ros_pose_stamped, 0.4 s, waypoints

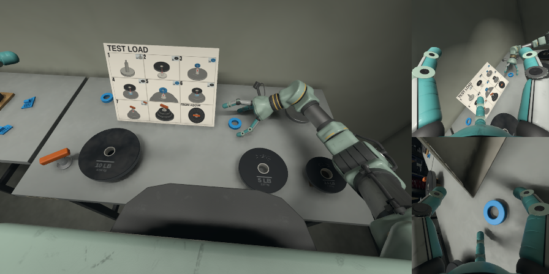R 587 -76 51, 3 80 -60, -2 -60 -80, 131, tips 0 -75 147, 63 36 147, -63 37 147. L 305 300 528, 74 -66 -7, -67 -75 -1, 142, tips 0 82 147, 71 -41 147, -71 -41 147. Base. Head 5 56. Camera 96 7 625, 55 4 -83, 8 -100 0
right_pose: {position: {x: 0.5868, y: -0.0756, z: 0.0514}, orientation: {x: -0.895, y: 0.016, z: -0.009, w: 0.445}}
right_gripper: {position: 0.1309}
right_thumb: {thumb_x: 0.0000, thumb_y: -0.0746, thumb_z: 0.1469}
right_index: {index_x: 0.0630, index_y: 0.0361, index_z: 0.1467}
right_middle: {middle_x: -0.0633, middle_y: 0.0366, middle_z: 0.1468}
left_pose: {position: {x: 0.3047, y: 0.3003, z: 0.5281}, orientation: {x: 0.681, y: -0.265, z: 0.639, w: 0.240}}
left_gripper: {position: 0.1421}
left_thumb: {thumb_x: 0.0000, thumb_y: 0.0820, thumb_z: 0.1466}
left_index: {index_x: 0.0711, index_y: -0.0410, index_z: 0.1465}
left_middle: {middle_x: -0.0711, middle_y: -0.0410, middle_z: 0.1465}
base: {forward: 0.0000, left: 0.0000, turn_left: 0.000}
head: {pan: 0.080, tilt: 0.978}

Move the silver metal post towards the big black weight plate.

right_pose: {position: {x: 0.5848, y: -0.0802, z: 0.0586}, orientation: {x: -0.896, y: 0.023, z: -0.010, w: 0.443}}
right_gripper: {position: 0.1269}
right_thumb: {thumb_x: 0.0000, thumb_y: -0.0688, thumb_z: 0.1469}
right_index: {index_x: 0.0596, index_y: 0.0345, index_z: 0.1463}
right_middle: {middle_x: -0.0594, middle_y: 0.0343, middle_z: 0.1462}
left_pose: {position: {x: 0.3053, y: 0.3019, z: 0.5238}, orientation: {x: 0.686, y: -0.263, z: 0.634, w: 0.242}}
left_thumb: {thumb_x: 0.0000, thumb_y: 0.0780, thumb_z: 0.1466}
left_index: {index_x: 0.0676, index_y: -0.0391, index_z: 0.1465}
left_middle: {middle_x: -0.0676, middle_y: -0.0390, middle_z: 0.1465}
head: {pan: 0.081, tilt: 0.976}
